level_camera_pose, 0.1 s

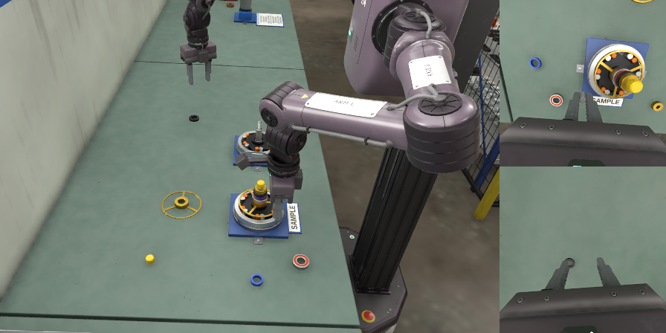R -141 642 1272, 1 100 0, 87 0 49, 52. L 96 661 671, 1 100 0, 1 0 100, 12. Base. Camera 762, 3 62 78, 100 -5 0
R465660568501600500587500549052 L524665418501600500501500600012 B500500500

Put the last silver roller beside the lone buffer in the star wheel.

R465660568500600500587500549052 L511665423500600500501500600008
